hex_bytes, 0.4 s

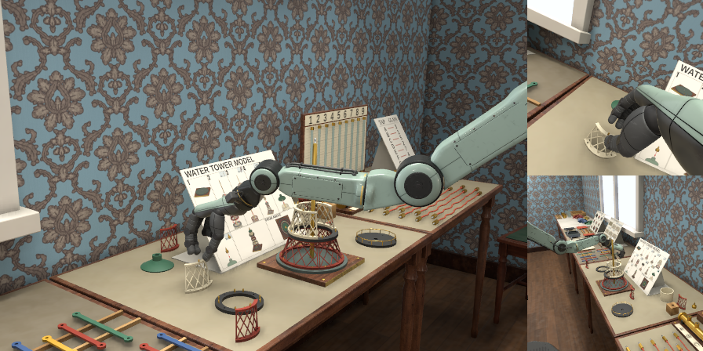R -152 490 1312, -25 96 -10, -76 -14 63, 24, tips 19 35 149, 31 77 150, 8 78 150, -14 49 80. Base. Camera 1348, 0 22 98, 100 -1 0

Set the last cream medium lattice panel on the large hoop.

7EB7E089C800800800CBB800800800800800800800800800800800800800800800
